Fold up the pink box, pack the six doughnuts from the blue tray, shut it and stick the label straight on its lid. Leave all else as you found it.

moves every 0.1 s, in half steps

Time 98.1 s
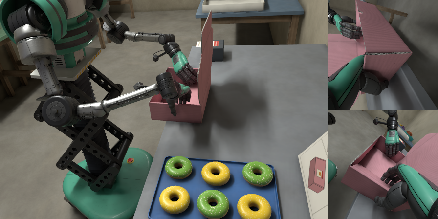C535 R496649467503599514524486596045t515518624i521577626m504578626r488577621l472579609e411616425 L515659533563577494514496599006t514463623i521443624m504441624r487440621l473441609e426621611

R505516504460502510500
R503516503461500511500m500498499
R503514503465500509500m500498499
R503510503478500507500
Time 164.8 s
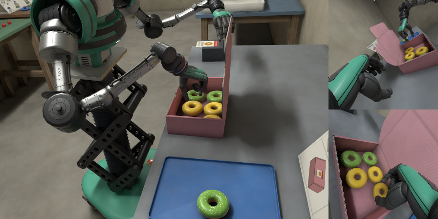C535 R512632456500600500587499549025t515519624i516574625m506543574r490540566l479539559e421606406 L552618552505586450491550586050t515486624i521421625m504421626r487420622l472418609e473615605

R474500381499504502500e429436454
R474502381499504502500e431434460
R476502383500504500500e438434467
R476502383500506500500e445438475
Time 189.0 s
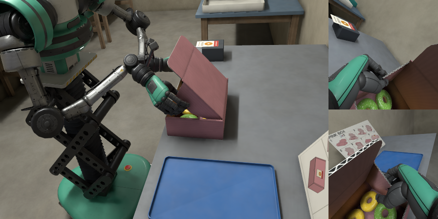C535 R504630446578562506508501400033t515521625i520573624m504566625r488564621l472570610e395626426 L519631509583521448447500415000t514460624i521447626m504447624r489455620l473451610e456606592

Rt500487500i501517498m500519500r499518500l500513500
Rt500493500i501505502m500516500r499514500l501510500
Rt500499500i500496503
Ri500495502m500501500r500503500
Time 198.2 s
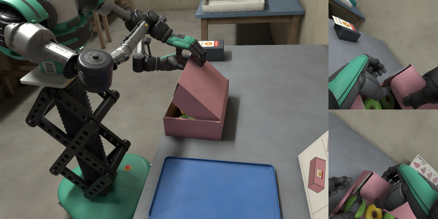C535 R515618494525597495594475478054t514513625i521582625m504581625r488579622l473580610e444585424 L515630511582522447446500416036t515479624i521428626m504428625r488427622l473425609e454605596

L502472576e486448573
L527468593504502498500e483430583
L539466598510504498500t502496500
Rt500506499 L535476587521510497500
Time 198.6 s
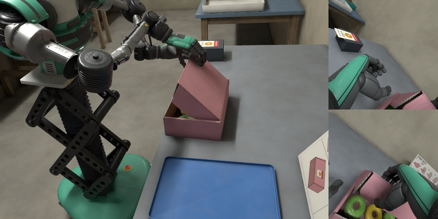C535 R515618494525597495594475478054t515513625i521582625m504582625r488579622l473580610e444585424 L518623529581523446444502417037t514479624i521428626m504428625r488427622l473425609e451593611

R501510496 L526486571530516497500
R500526497498500499500m500499500 L519496557535518496500
R494542498498500496500 L516498546538518496500
R486554501496500486500 L512502540538518496500
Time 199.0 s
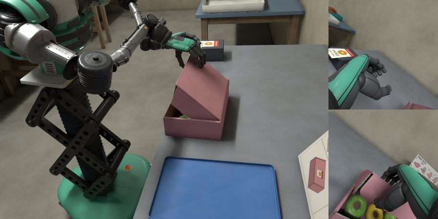C535 R515621494527596494594473478054t515512624i521582625m504582625r488579622l473580610e443587424 L522621541575534444435522427036t515479624i521428626m504428625r488427622l473425609e444580622

R477554501494500476500 L512504537535516496500
R473554503493500472500t500508500e486526495 L511506536535516496500
R470550503493500475500m500498500e487522499 L511504533535518496500
R469548505494500479500e487524502 L511504533537518495500
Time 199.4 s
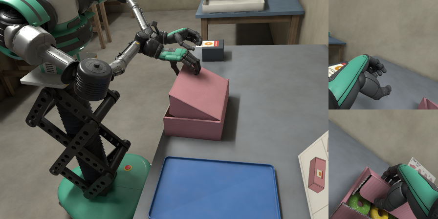C535 R510630495543590490587455480055t515513624i521583625m504583625r488580622l473580610e440592423 L523622549569547445428540443036t515479624i521428626m504428625r488427622l473425609e439572626

R468542506496500486500i500495500e488524505 L509504532534518495500
R476528503498500493500t499506499e492516503 L504504520521512497500
R489514501 L501502508508504499500
hold
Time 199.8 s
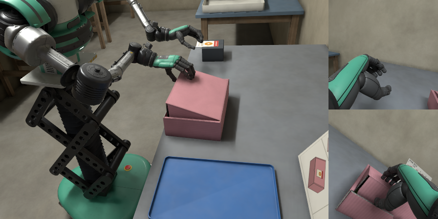C535 R506635496550586489584449481053t515514624i521582626m504583625r488579622l473580610e439595423 L524623553566554447425550457036t515479624i521428626m504428625r488427622l473425609e436568628

hold
Ri499496500
R503506497501502508500t500503500i500498500m500498500 L503502505507504498500
R503508497504502522500t501500500i501500500m500501500r500501500 L505504518521510497500
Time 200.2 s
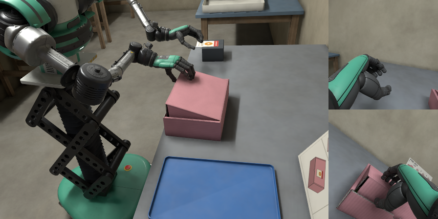C535 R506635496547588489585452480054t514513624i521582626m504583625r488579622l473580610e439595424 L525623554565555448424551460036t515479624i521428626m504428625r488427622l473425609e436567628

R504508495508500534500t500499500i500501500l500501500 L509504529532516497500
R505510497510500540500 L511504533535518496500
R504512498510500540500e507488498 L511504533537518495500
R500512500510500540500 L511504533537518495500
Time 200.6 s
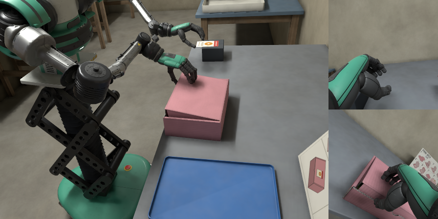C535 R506637496522597495595477478056t515513624i521583626m504584625r488580622l473580610e439594423 L526624561561566456422561483036t515479624i521428626m504428625r488427622l473425609e432563630

R497512500510500540500 L508504534537518495500
R496514502511500542500 L508506534535518496500
R497516500510500540500 L509506532535518496500
R500514500509500538500 L509504532535518496500
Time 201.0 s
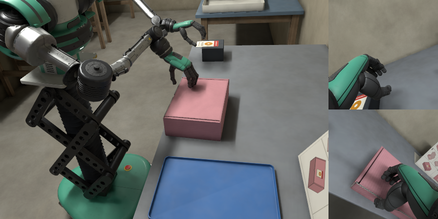C535 R504639496494600501597506477056t515513624i521584626m504584625r488580622l473580610e441593425 L528625568558574466423564509036t515479624i521428626m504428625r488427622l473425609e429559631

R501512498508500531500m500498500 L509504532535518496500
L509506532535516496500
R494498498i501498500 L507506525527512497500
R492474493m500499500e504484490 L505504512515508498500
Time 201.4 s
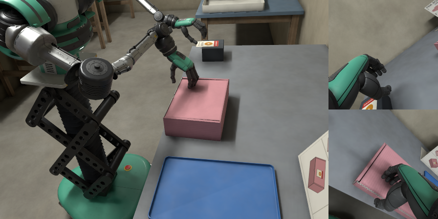C535 R503638496484599504596516477056t515513624i521584625m504583625r488580622l473580610e442592426 L529626574556579476426561530036t515479624i521428626m504428625r488427622l473425609e427556632

R492448482500498500500i501497500e504472477
R495432466500492497500t500498500i500498500r500503500l500503500 L498500499500500500500
R496442441501484496500i499499500l500504500
R504462413502476491500
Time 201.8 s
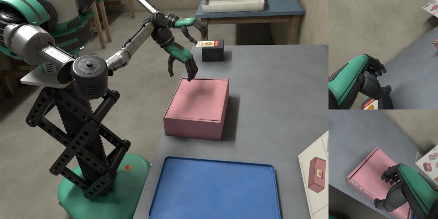C535 R503626488487599503598514485056t515512624i521582625m504582625r487582622l473584610e441587419 L529625574556579477427561531036t515479624i521428626m504428625r488427622l473425609e427556632

R507482395504472490500
R510490389502468489500
R510490389502468489500
R510490389502468489500e424474425
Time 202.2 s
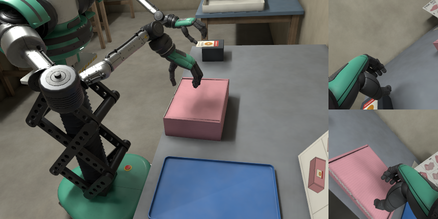C535 R505623465494600503600506507056t514511624i521582625m504582625r487583622l473584610e427585401 L529625574556579477427561531036t515479624i521428626m504428625r488427622l473425609e427556632

R508490388502468489500
R510488389503466487500
R510490389505466488500
R511490387504468490500
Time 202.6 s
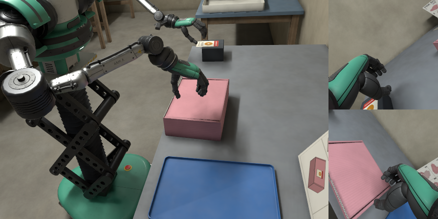C535 R508621443502600505595497530056t514511624i521582625m504582625r487583622l473584610e413580390 L529625574556579477427561531036t515479624i521428626m504428625r488427622l473425609e427556632

R508492388502468489500
R510492389502468489500
R510490389503468487500
R510490389503466487500
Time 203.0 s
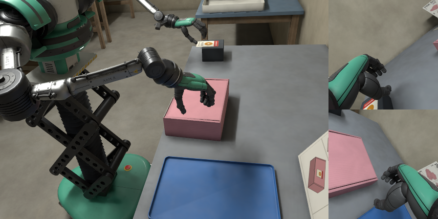C535 R510618421509599509586488549056t514511624i521582625m504582625r487583622l473584610e405577386 L529625574556579477427561531036t515479624i521428626m504428625r488427622l473425609e427556632

R509492393502468489500
R508492406501470490500
R506496433501478493500
R503498466
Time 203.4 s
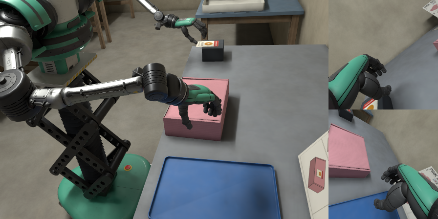C535 R512617404513598512575482564056t514511624i521582625m504582625r487583622l473584610e406578387 L529625574556579477427561531036t515479624i521428626m504428625r488427622l473425609e427556632

hold
hold
hold
hold
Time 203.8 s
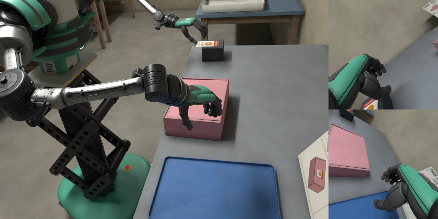C535 R512616403513598512575482564056t514511624i521582625m504582625r487583622l473584610e407578387 L529625574556579477427561531036t515479624i521428626m504428625r488427622l473425609e427556632

B498505500
B495515501
B493526501
B491535501
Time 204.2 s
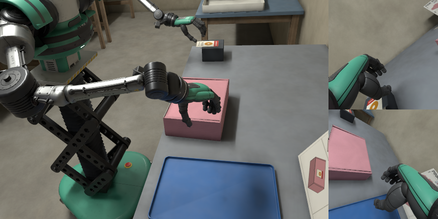C535 R512617410513598512575482564056t514511624i521582625m504582625r487583622l473584610e407578393 L529625581556579477427561531036t515479624i521428626m504428625r488427622l473425609e426556637

L501506511 B488542502
B487546502
B487547502
B487546501
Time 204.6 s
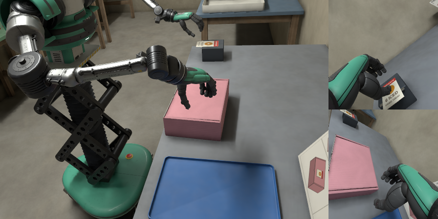C535 R512616431513598512575483564056t514511624i521582625m504582625r487583622l473584610e407578411 L528625602556579477427561530036t515479624i521428626m504428625r488427622l473425609e426556656

B488542502
B490535502
B493526501
B496515500
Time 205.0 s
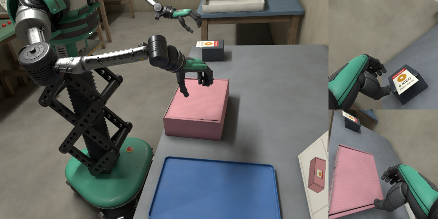C535 R512616446513599511574483565056t514511624i521582625m504582625r487583622l473584610e407578426 L528626616556579477426561530036t515479624i521428626m504428625r488427622l473425609e424556671

hold
hold
hold
hold
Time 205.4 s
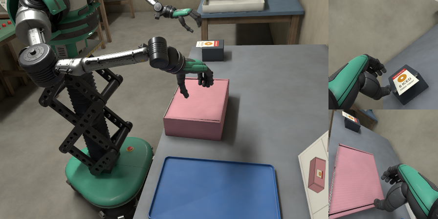C535 R512617444513598512574482564056t514511624i521582625m504582625r487583622l473584610e407578428 L528625615556579477426561530036t515479624i521428626m504428625r488427622l473425609e425556672

hold
hold
hold
hold
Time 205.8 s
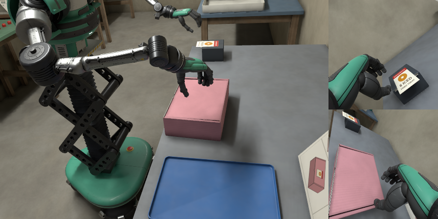C535 R512616445513598512574483565056t514511624i521582625m504582625r487583622l473584610e407578428 L528625616556579477426561530036t515479624i521428626m504428625r488427622l473425609e425556672

hold
Lt500504501i500495501m500504498r500501500
Lt500514502i498484502m501517487r500513493l501506499
Lt500525501i496474500m502527469r501530475l504523491
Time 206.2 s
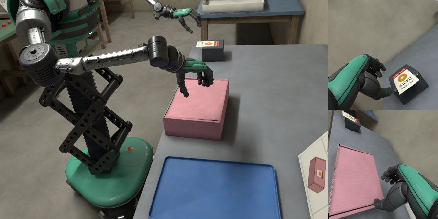C535 R512616445513598512574483565056t514511624i521582625m504582625r487583622l473584610e407578428 L528625616556579477426561530044t515488626i520416628m504440617r488436617l473429608e425556672

Lt500528498i495475497m502523460r502531456l507536469
Lt500520496i496483496m502511468r501516459l505528459
Lr501503472l501510465
Lt500503499m500501494r500500491l500500481
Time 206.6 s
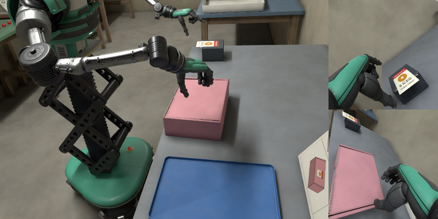C535 R512617445513598512574483565056t514511624i521582625m504582625r487583622l473584610e407578428 L528625616556579477426561530071t515512623i515394624m506457579r490460569l478461565e425556672

Lm500499495r500500498
R500502497t501503500i500497500m500497500r500497500l500499500 L498504499500500497500t500493501i500503501r500500497l501500497
R502502486500502500500t501506500i500495500m500495500r500495500l500497500 L488508492496494489500t500487502i500508502
R506504476500504500500i500495500m500495500r500495500 L476512485493488478500t500485501i500511502
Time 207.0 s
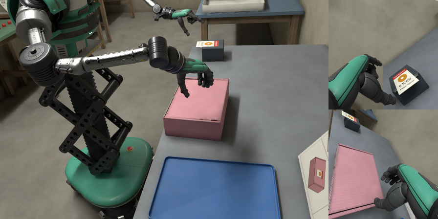C535 R513617443513598512575483564049t515515624i521578625m504579625r488579622l473582610e407578428 L526626615561576478429565527059t515503625i515400625m506456574r490460566l479461560e425556672

R504502480500504500500t500504500i500495500m500495500r500495500l500497500 L468516479491484471500t500487500i500512501
Rt500504500i500495500m500495500r500495500l500497500 L466518478491484468500t500490500i500511500
Ri500495500m500495500r500495500 L466520478491484468500t500488500i500510500
Rt500503500i500495500m500495500r500495500l500497500 L469524478490484469500t500486500i500510500
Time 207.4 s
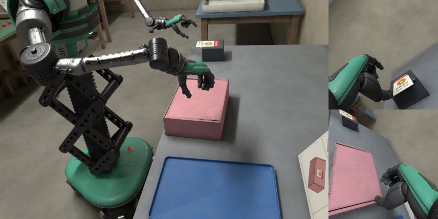C535 R513617442513598511576483563038t515519624i521572625m504573625r488573622l473579610e408578428 L520628611578560481442580516037t515487625i515414626m506456574r490460566l479461560e428562671

Rt500503500i500495500m500495500r500495500 L476536479490486472500t500488500i500511500
Rt500504500i500495500m500495500r500495500l500497500 L487546481493488475500t500491500i500511500
Ri500495500m500495500r500495500l500497500 L508550485495492485500t500499500i500510500
Rt500504500i500495500m500495500r500495500 L523546489t500498500
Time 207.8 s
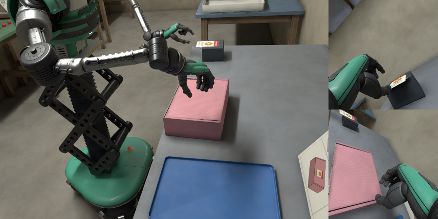C535 R513617442513598511576483563028t516523624i521566625m504566625r488567622l473575610e408578428 L520636607587547484454588508021t515478625i515428626m506456574r490460566l479461560e435575667

Rt499504500i500495500m500495500r500495500l500497500 L534536492t500497499i500505499
Rt499504500i500495500m500495500r500495500l500497500 L534528492t501488497i501511497m500500498r500499498l500500498
Rt500504500i500495500m500495500r500495500l500497500 L534522495t500499500i500501500m499500500r500499500l500499500
Rt500504500i500495500m500495500r500495500l500496500 L531520495m500500501l500500501
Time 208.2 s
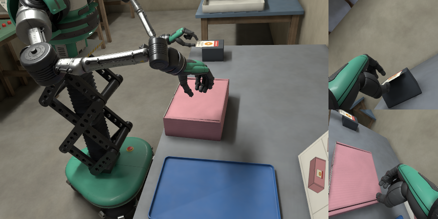C535 R513617442513598511576483563017t515528624i521560626m504560625r488560622l473572610e408578428 L527642606587547484454588508012t515472624i516433625m506456573r490460566l479461559e439581664

Rt500504500i500494500m500495500r500495500l500495500 L521512497i499495501r500500501l500500501
Rt500504500i500494500m500495500r500495500l500495500
Rt500504500i500494500m500495500r500495500l500494500 Lt500501500
Rt500504500i500495500m500494500r500494500l500494500
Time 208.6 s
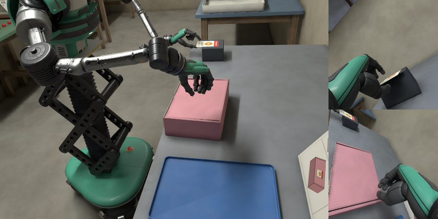C535 R513617442513598511576483563006t515533624i521553626m504554626r488554622l472565610e408578428 L528643606587547484453588508017t515476624i515430625m506456575r490460566l478461560e440583663

Rt500505500l500494499
Rt500505500l500494499
Rt500505500l500494500
R502504501t500505500 L502502501
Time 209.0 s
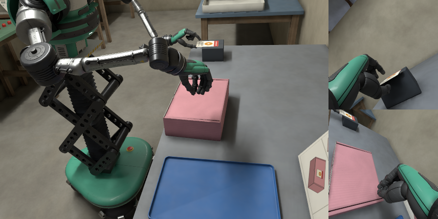C535 R513617442513598511576483563000t515538625i521551626m504550626r488551622l472557609e408578428 L528643606587547484453588508018t515476624i515430625m506456575r490460566l478461560e440583663

Rt500505500l500495500
Rt500505498i500497498m500499499
Rt501513495i499493497m500497498
Rt501508497i500495498m500498499
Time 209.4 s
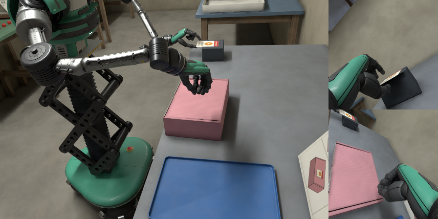C535 R513617442513598511576483563000t515542624i521551626m504549625r488551622l472553609e408578428 L529643606587547484453588508018t515476624i515430625m506456575r490460566l478461560e440583663

Rt501503499i500497499m500499500
Rm500499500 Lt500495500i500504500
Rm500500499
Lt500495500i500505500
Lt500496500i500505500
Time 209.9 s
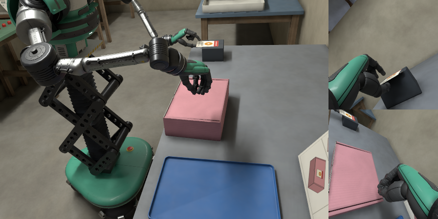C535 R513617442513598511576483563000t515541624i521551626m504550624r488551622l472553609e408578428 L529643606587547484453588508010t515471624i515435625m507456575r490460566l478461560e440583663

Lt500496500i500505500
Rm500499500 Lt500496500i501505500
Lt500496500i501505500
Lt500496500i501505500
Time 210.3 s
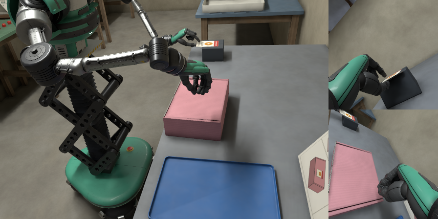C535 R513617442513598511576483563000t515541624i521551626m504550625r488551622l472553609e408578428 L529643606587547484453588508002t515466624i516441625m506456575r490460566l478461560e440583663

Lt500496500i500505500
Rt500503499i500497499 Lt500496500i500505500
Lt500496500i501505500
Lt500496500i501505500
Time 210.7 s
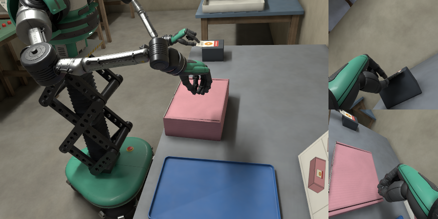C535 R513617442513598511576483563000t515541624i522551626m504549625r488551622l472553609e408578428 L529643606587547484453588508000t515462625i517446626m506456575r490460566l478461560e440583663

Ri499497499 Lt500495500
Lt500497499i500504499
L500492500t500493497i501508497m500500498r500500498l501500498
L506472500t501489495i502513495m500500497r500500497
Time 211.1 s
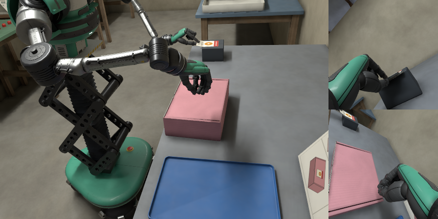C535 R513617442513598511576483563000t515541624i521551626m504549625r488551622l472553609e408578428 L529641606587547484453588508000t515460624i517448626m506456573r490460565l479461559e440582663

L505450497t501488495i502513494m500500497r500500497l501500497
L502430494t501488496i502513495m500500497r500500497
R497500500 L498418487i502512495m500500497r500500497l501500498
L496410480m500500497r500500497l500500498
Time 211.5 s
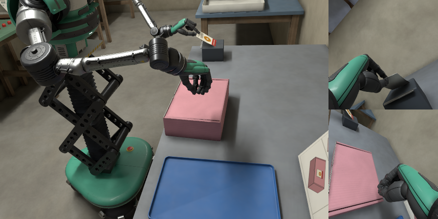C535 R513617442513598511576483563000t515541624i521551626m504549625r488551622l472553609e408578428 L529627604587547485453588508000t515459624i517449625m507456569r490460562l479461556e437575666

L493422459501502498500m500500497r500500497l500500498
L490446427
L488472402500502500500m500500497r500499497l500499498
L487490387500502500500e546546466
